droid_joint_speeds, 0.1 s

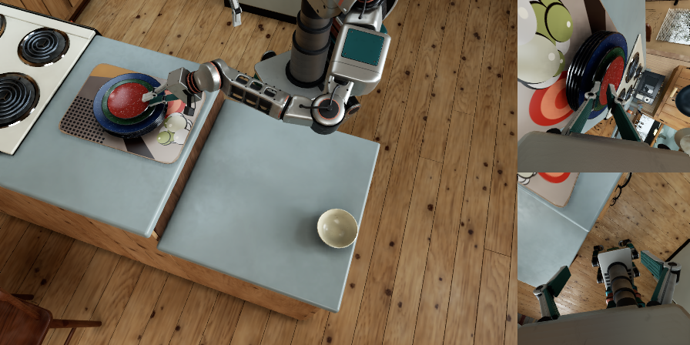R joints 127 4 -96 92 -88 104 -127, 416 52 365, 0 0 -100, 0 -100 0, 144. L joints 72 45 -72 99 63 -50 -45, 749 173 232, 74 -42 -53, 46 -26 85, 15. Torso joints 277. Camera 762 1001 1288, -18 -38 -91, -90 44 0

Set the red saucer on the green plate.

[0.00, 0.00, 0.00, -0.01, 0.00, 0.00, -0.01, 0.00, 0.00, 0.22, 0.03, 0.27, 0.06, -0.07, 0.07, 0.90, 0.000]
